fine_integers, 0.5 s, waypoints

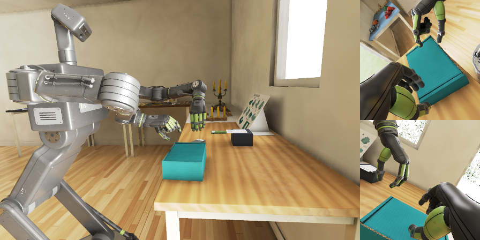R 435 48 150, 52 26 -81, 84 -1 54, 27, tips 15 19 124, 15 80 125, 6 43 75, -10 40 66, -21 39 59. L 530 168 149, 0 0 -100, 7 100 0, 31, tips 15 -24 124, 21 -70 125, 4 -70 125, -13 -71 121, -27 -73 109. Base. Camera 566 -741 360, -12 98 -18, 99 11 -4
43538,4755,14969,19135,20470,8497,2724,1517,1907,12429,1521,7961,12531,600,4300,7499,-990,4013,6608,-2110,3887,5949,52995,16843,14949,-1161,-31368,3,3111,1508,-2387,12432,2102,-6963,12505,399,-7033,12480,-1283,-7071,12134,-2724,-7263,10895,0,0,0

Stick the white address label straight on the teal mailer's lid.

44849,5435,15687,16746,19192,10168,1633,1544,2760,12360,1556,6613,12462,601,4417,7468,-996,4020,6562,-2082,3886,5929,52994,16841,14967,-1162,-31374,10,3134,1460,-2410,12431,2097,-6948,12484,399,-6988,12523,-1286,-7064,12137,-2721,-7246,10894,-7,-16,3
